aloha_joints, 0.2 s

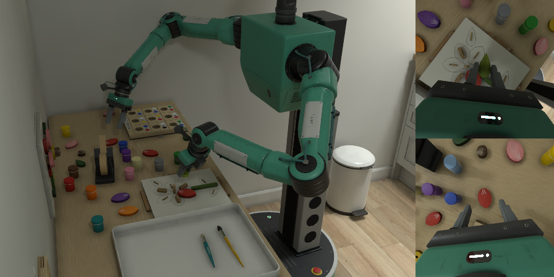R joints 84 62 -107 100 -105 44 17, 635 -353 85, 39 19 -90, 45 -89 0, 66. L joints 51 50 -73 120 -118 61 0, 495 116 85, 20 -45 -87, -92 -39 -1, 29. Torso joints 679. Base. Camera 957 1387 936, -35 -81 -47, -92 40 1
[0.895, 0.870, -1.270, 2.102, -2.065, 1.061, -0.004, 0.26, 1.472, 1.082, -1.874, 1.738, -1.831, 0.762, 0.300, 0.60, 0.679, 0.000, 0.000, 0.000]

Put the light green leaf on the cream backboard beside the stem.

[0.866, 0.912, -1.298, 2.165, -2.018, 1.038, -0.137, 0.17, 1.472, 1.082, -1.874, 1.738, -1.831, 0.762, 0.300, 0.60, 0.679, 0.000, 0.000, 0.000]
